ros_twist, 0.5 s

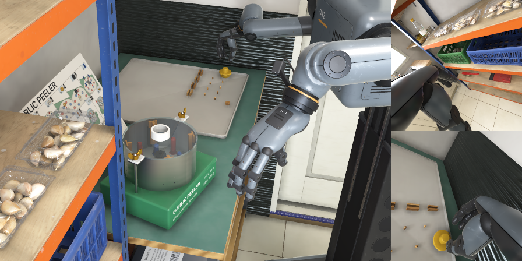R 221 -678 95, 1 0 -100, 47 -88 0, 32, tips 17 22 123, 26 71 125, 6 71 125, -13 40 67. L 427 430 384, -1 -1 -100, -87 -50 1, 96, tips 17 13 122, 29 -106 123, 6 -107 125, -18 -107 121. Base. Camera 690 1153 958, -16 -83 -54, -98 17 3

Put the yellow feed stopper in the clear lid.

right_twist: {linear: {x: 0.002, y: -0.003, z: -0.045}, angular: {x: 0.00, y: 0.00, z: 0.00}}
right_gripper: {position: 0.032}
right_thumb: {thumb_x: 0.000, thumb_y: 0.000, thumb_z: 0.000}
right_index: {index_x: 0.000, index_y: 0.000, index_z: 0.000}
right_middle: {middle_x: 0.000, middle_y: 0.000, middle_z: 0.000}
right_ring: {ring_x: 0.000, ring_y: 0.000, ring_z: 0.000}
left_twist: {linear: {x: 0.000, y: 0.000, z: 0.000}, angular: {x: 0.00, y: 0.00, z: 0.00}}
left_gripper: {position: 0.096}
left_thumb: {thumb_x: 0.000, thumb_y: 0.000, thumb_z: 0.000}
left_index: {index_x: 0.000, index_y: 0.000, index_z: 0.000}
left_middle: {middle_x: 0.000, middle_y: 0.000, middle_z: 0.000}
left_ring: {ring_x: 0.000, ring_y: 0.000, ring_z: 0.000}
cmd_vel: {linear: {x: 0.000, y: 0.000}, angular: {z: 0.000}}
